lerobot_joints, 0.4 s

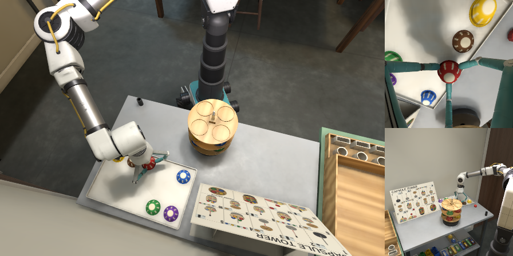R joints 63 68 -84 80 -98 69 47, 496 -443 26, 0 0 -100, -84 55 0, 49, tips 0 -29 169, 27 16 170, -27 16 170. Torso joints 419. Base. Camera 764 -328 879, -40 10 -91, 27 96 -1
{"j1.pos": 63.0, "j2.pos": 67.9, "j3.pos": -83.6, "j4.pos": 80.5, "j5.pos": -97.7, "j6.pos": 69.2, "j7.pos": 46.6, "grip.pos": 28, "thumb_x.pos": 0.0, "thumb_y.pos": -29.2, "thumb_z.pos": 168.6, "index_x.pos": 27.1, "index_y.pos": 15.9, "index_z.pos": 169.7, "middle_x.pos": -27.2, "middle_y.pos": 15.6, "middle_z.pos": 169.6, "t1.pos": 418.9, "forward.pos": 0.0, "left.pos": 0.0, "turn_left.pos": 0.0}

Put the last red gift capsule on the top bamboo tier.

{"j1.pos": 70.5, "j2.pos": 68.9, "j3.pos": -83.1, "j4.pos": 91.3, "j5.pos": -97.7, "j6.pos": 78.6, "j7.pos": 68.1, "grip.pos": 19, "thumb_x.pos": 0.0, "thumb_y.pos": -22.5, "thumb_z.pos": 166.5, "index_x.pos": 16.2, "index_y.pos": 10.5, "index_z.pos": 165.6, "middle_x.pos": -16.2, "middle_y.pos": 10.3, "middle_z.pos": 165.5, "t1.pos": 419.2, "forward.pos": 0.0, "left.pos": 0.0, "turn_left.pos": 0.0}
